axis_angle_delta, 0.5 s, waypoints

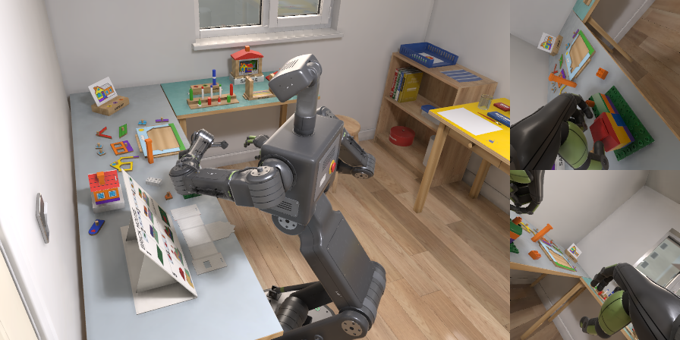R 379 -382 110, 64 -30 -71, 73 -6 68, 55, tips 15 12 124, 24 81 125, 6 81 125, -10 40 66, -22 39 60. L 537 -121 90, 8 27 -96, -80 59 9, 27, tips 16 -18 107, 16 -75 108, 7 -44 72, -10 -40 62, -21 -39 56. Base. Camera -340 1080 1109, 36 -75 -56, -89 -45 3

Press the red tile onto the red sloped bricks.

right position: 0.0 0.0 0.0; rotation: -0.13 0.59 -0.80 0.3; gripper: 5.5; thumb: 0.0 0.0 0.0; index: 0.0 0.1 0.0; middle: 0.0 0.1 0.0; ring: 0.0 0.0 -0.1; little: 0.0 0.0 0.0
left position: 1.2 -1.1 0.5; rotation: -1.00 -0.04 -0.05 11.9; thumb: 0.0 0.0 0.0; index: 0.0 0.0 0.0; middle: 0.0 0.0 0.2; ring: 0.0 0.0 0.3; little: 0.0 0.0 0.3
base: 0.0 0.0 0.0
